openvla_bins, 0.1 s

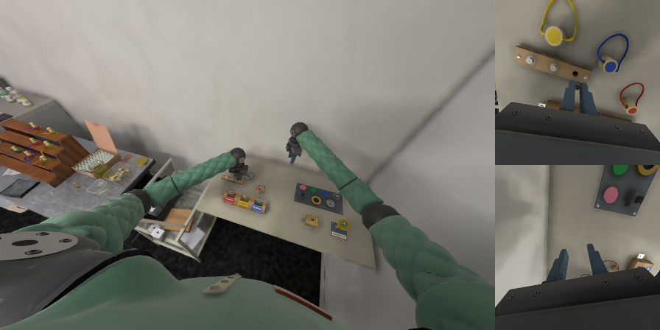R 265 -39 1000, 0 65 76, 9 76 -65, 36. L -52 86 1045, 0 65 76, 97 17 -15, 10. Base. Camera 905, 0 -65 -76

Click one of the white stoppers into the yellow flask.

128 128 128 128 128 128 84 133 136 111 128 128 128 0 128 128 128
